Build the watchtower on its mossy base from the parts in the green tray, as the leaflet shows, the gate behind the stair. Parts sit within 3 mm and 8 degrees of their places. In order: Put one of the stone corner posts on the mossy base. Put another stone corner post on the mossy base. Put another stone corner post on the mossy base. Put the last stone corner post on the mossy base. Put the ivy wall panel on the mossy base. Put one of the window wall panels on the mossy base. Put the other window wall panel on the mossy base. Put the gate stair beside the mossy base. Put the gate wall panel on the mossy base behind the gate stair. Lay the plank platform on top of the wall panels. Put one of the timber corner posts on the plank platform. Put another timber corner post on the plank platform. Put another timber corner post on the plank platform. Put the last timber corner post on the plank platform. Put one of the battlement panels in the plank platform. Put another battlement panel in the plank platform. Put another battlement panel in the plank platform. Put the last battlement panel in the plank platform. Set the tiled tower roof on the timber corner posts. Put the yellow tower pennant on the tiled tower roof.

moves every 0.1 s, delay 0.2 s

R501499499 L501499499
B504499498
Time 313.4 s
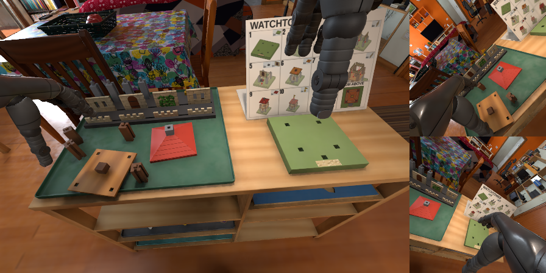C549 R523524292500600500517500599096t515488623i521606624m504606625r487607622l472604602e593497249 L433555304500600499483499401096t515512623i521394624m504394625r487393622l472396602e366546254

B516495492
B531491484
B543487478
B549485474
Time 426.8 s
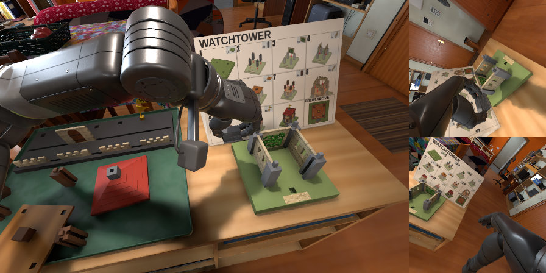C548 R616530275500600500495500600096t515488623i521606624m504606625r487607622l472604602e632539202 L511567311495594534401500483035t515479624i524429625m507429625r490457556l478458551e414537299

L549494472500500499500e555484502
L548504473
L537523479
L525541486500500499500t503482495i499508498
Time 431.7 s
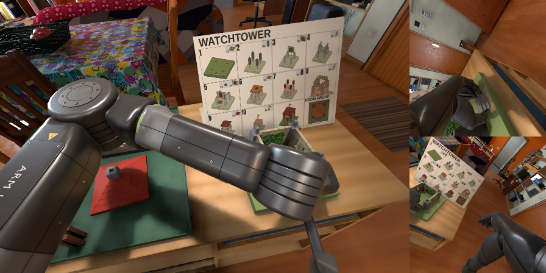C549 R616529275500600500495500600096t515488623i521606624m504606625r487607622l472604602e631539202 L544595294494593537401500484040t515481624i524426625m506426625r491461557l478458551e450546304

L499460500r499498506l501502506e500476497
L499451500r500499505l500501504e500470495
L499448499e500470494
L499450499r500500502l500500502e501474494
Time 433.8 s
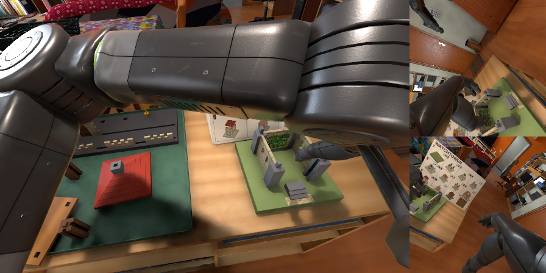C549 R616529275500600500495500600096t515488623i521606624m504606625r487607622l472604602e631539200 L544563293495593537401501484053t515487624i524419625m506419625r490460566l479461559e451527302

L499499499 B499451572
B500449574
B500451570
B499455565
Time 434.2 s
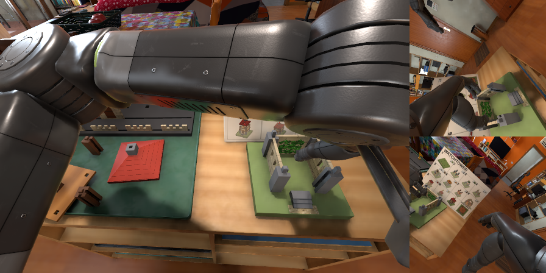C549 R616529275500600500495500600096t515488623i521606624m504606625r487607622l472604602e629539199 L544563293494593537401500484053t515487624i524419625m506419625r490460566l479461559e450527303

B499462556
B499470545
B499480530
B499490515
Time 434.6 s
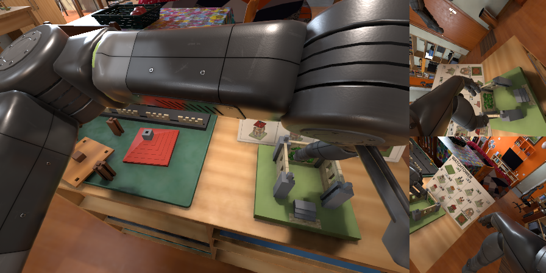C549 R615529275500600500495500600096t515488623i521606624m504606625r487607622l472604602e629539201 L543563294494593537401500484053t515487624i524419625m506419625r490460566l479461559e449527302

hold
hold
hold
hold
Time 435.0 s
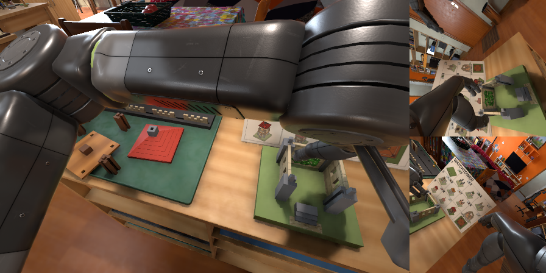C549 R615529275500600500495500600096t515488623i521606624m504606625r487607622l472604602e631539202 L543563293495593537401501484053t515487624i524419625m506419625r490460566l479461559e449527301

R500499499 L489500508499497499500t500498500i500502500m500501500
L476501519498494497500t500492500i500507500m500507500
L464503530497491496500t500488500i500512500m500512500
L459504534497490495500t500488500i500512500m500512500
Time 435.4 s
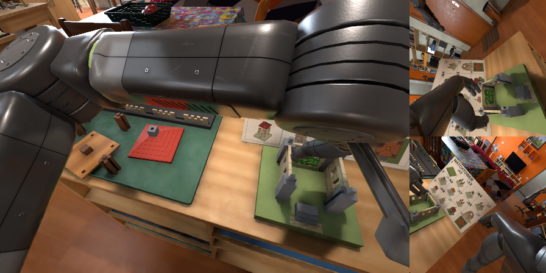C549 R615529275500600500495500600096t515488623i521606624m504606625r487607622l472604602e631539202 L539564297494593536402502480049t515485624i524422625m506421625r490460566l479461559e444529302

L458503536497489495500t500490500i500510500m500510500
L457503536497489496500t500497499i500501500m500502499r500500499e455511496
L457504536496488496500t500501500i500501500m500501500r499500500
L457504536496488496500t500501500
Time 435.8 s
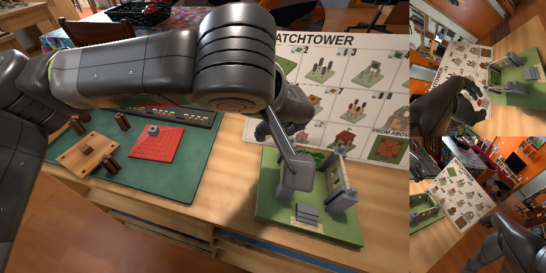C549 R615529275500600500495500600096t515488623i521606624m504606625r487607622l472604602e631539202 L523566311496595531406507465024t515473624i524434625m506434625r490460566l479461559e426535302

L457504536496489497500t500493499i499505500m500504500r500499499l500500499
L457504536497489497500t500499500i500501500m500501500r500499500l500500501
L457504536497488497500t500497500i500501500m500501500l500500501
L457504537497488497500t500492498i500504499m500504499r500500498l500500499e471508488
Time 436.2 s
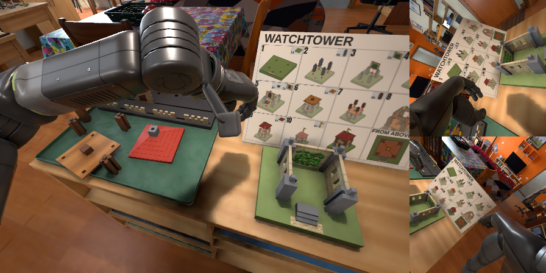C549 R615529275500600500495500600096t515488623i521606624m504606625r487607622l472604602e632539202 L508568324496597525413509452021t515471624i523435625m506435625r490460566l479461559e413539299

L457503536496488497500t500499500i500501500m500501500r500501500l501500500e475506488
L457504536496488497500t500495499i500503499m500503499r500500499l500500499e477507488
L457503536497488497500t500505502i500497501m500498501r500500501l500500501e481507489
L457504536497488497500t500504501e483507490
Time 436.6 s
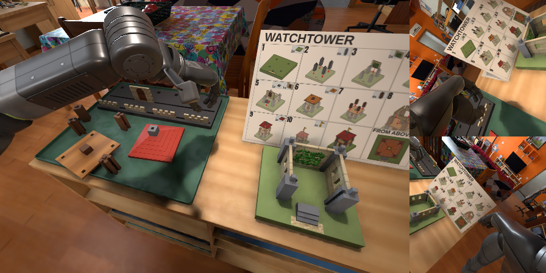C549 R616529275500600500495500600096t515488623i521606624m504606625r487607622l472604602e632539202 L489570341497598519424510436015t515468623i524437625m506437624r490460565l479461559e399543293

L457504536497488497500r500500501e487505492
L456505537496488498500
L457504537496488498500
L458503536496488498500
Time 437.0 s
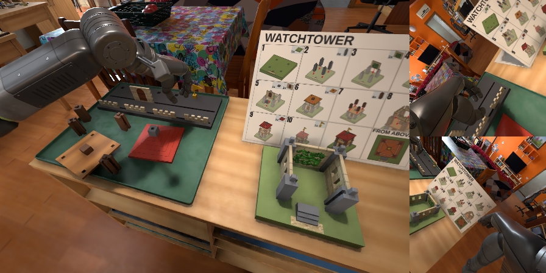C549 R616529275500600500495500600096t515488623i521606624m504606625r487607622l472604602e632539202 L474572354498599514435509425021t515471624i524435626m506436625r490460566l478461560e394545290

L457504536497488499500
L457504536497488499500
L457504536497488499500
L458504535497488499500e510497507
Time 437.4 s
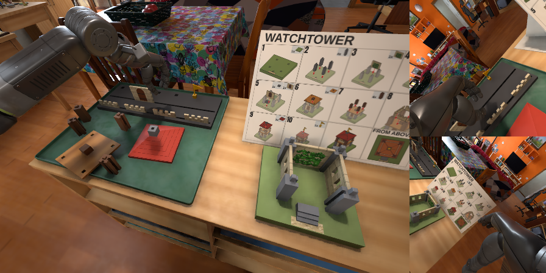C549 R616529275500600500495500600096t515488623i521606624m504606625r487607622l472604602e632539202 L456574369499600508449506414021t515472624i524435626m506435625r490460566l478461560e393547289

L459505534497489499500e514496509
L463506531497490499500e517497511
L472508524498492500500
L481510516499494500500
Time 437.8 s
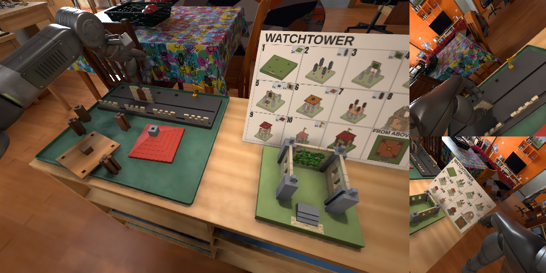C549 R616529275500600500495500600096t515488623i521606624m504606625r487607622l472604602e632539202 L439577384500600502463502407021t515472624i524435626m506435625r490460566l478461560e397547291

L490506508
hold
hold
hold
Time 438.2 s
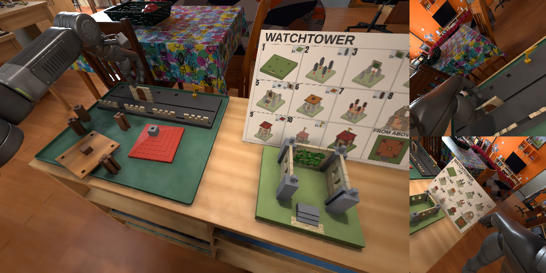C549 R616529274500600500495500600096t515488623i521606624m504606625r487607622l472604602e632539202 L433580390500600500470500405021t515472624i524435626m506435625r490460566l478461560e401547294

L500499499
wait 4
L500498499
hold
hold
hold
L500506498
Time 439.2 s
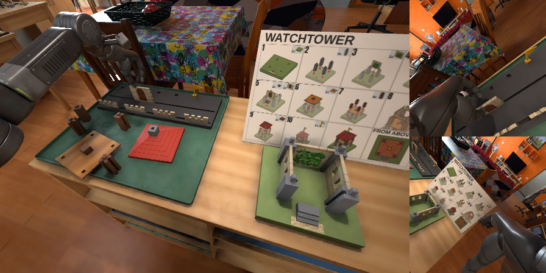C549 R616529275500600500495500600096t515488623i521606624m504606625r487607622l472604602e632539202 L433580390500600500470500405021t515472624i524435626m506435625r490460566l478461560e401547294

L500514498
L500518498
L499514499500499500500
L499508499
hold
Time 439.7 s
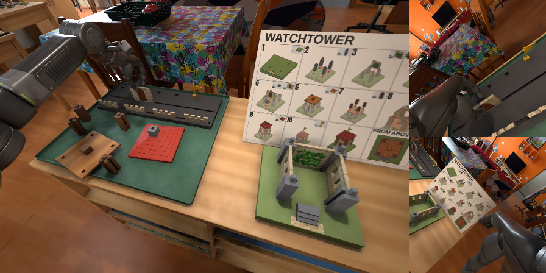C549 R616529275500600500495500600096t515488623i521606624m504606625r487607622l472604602e632539202 L433584389500600500470500405021t515472624i524435626m506435625r490460566l478461560e400549294

L500499499
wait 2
Lt500494500i500506500m500505500
hold
Li500506500m500505500
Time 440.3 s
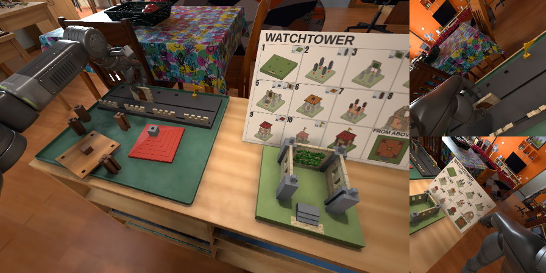C549 R616529275500600500495500600096t515488623i521606624m504606625r487607622l472604602e632539202 L433587389500600500470500404021t515471624i524435626m506435625r490460566l478461560e400550293

Lt500496500i500506500m500505500
Lt500496500i500506500m500505500
Lt500496500i500507500m500505500
Lt500496500i500506499m500505500
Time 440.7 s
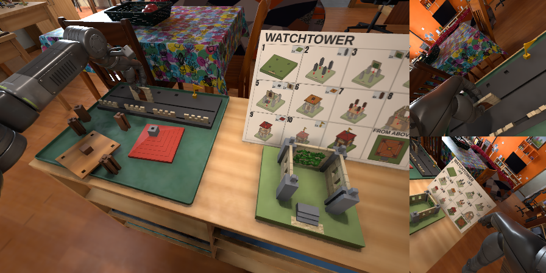C549 R616529275500600500495500600096t515488623i521606624m504606625r487607622l472604602e632539202 L433587389500600500470500404009t515466624i524442626m506441625r490460566l478461560e400550293

Lt500499500i500503499m500501500
Lt501491497i499505498m500503498r500500499l501500499
Lt501484494i498507497m500505496r500500497l501500497
Lt502480492i497510496m499508496
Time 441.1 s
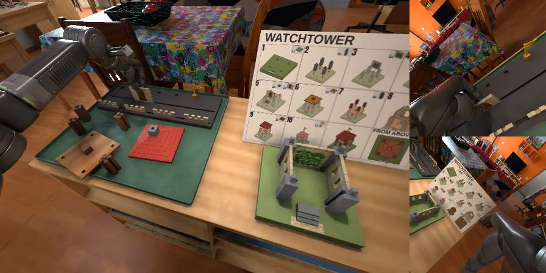C549 R616529275500600500495500600096t515488623i521606624m504606625r487607622l472604602e632539202 L433586389500600500470500404003t515465625i524447626m506446626r490460566l478461560e400550294

Lr500500497
L499496499i497511496r500500497l501500497
L499490499m500508496
L500486499r500500497
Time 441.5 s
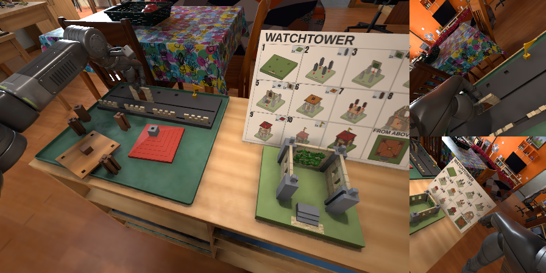C549 R616529275500600500495500600096t515488623i521606624m504606625r487607622l472604602e632539202 L433587389500600500470500404001t515462624i524446626m506446625r490460563l479461557e400550293

L500485499r500500497l500500498
L499489499
L499493499
Lr500499498l500499498
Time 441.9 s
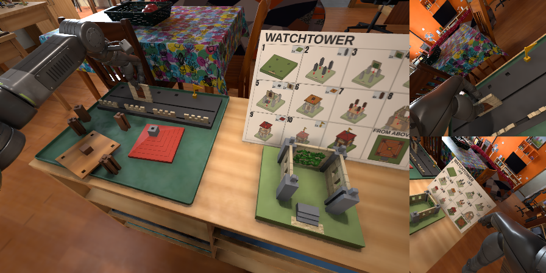C549 R616529274500600500495500600096t515488623i521606624m504606625r487607622l472604602e632539202 L433583389500600500470500405001t515462624i524447626m507446625r490460560l479461554e400548294

hold
hold
L508491491r500499499l500499499
L517484483
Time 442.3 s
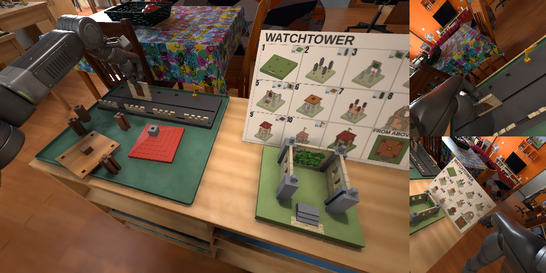C549 R616529274500600500495500600096t515488623i521606624m504606625r487607622l472604602e632539202 L433581389500600500470500405001t515462624i524447626m507446625r490459557l479460552e401548294

L529481473e490492493
L536485467r499499499l500499500e490493492
L540488463500500499500e492494494
L541490463
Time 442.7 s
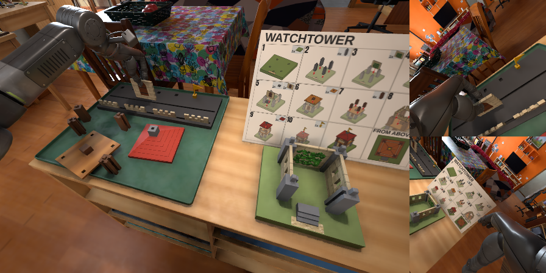C549 R616529274500600500495500600096t515488623i521606624m504606625r487607622l472604602e632539202 L441576382500600500470500404001t515462624i524447626m507446625r490459557l478459551e398546292

L541491463
L541490463500500500500
L541490463
L541489462500500499500e509491505
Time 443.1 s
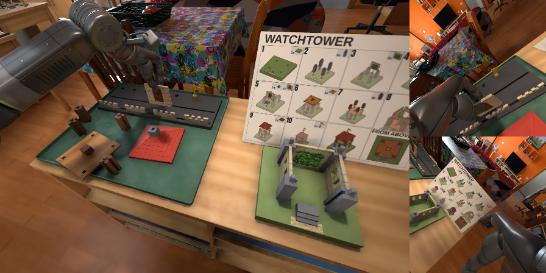C549 R616529275500600500495500600096t515488623i521606624m504606625r487607622l472604602e632539202 L458572367500600501471501404001t515462624i524447626m507446625r490458556l478458551e395544291

L540490462e512489506
L540490463
L540490463500500500500
L541490462
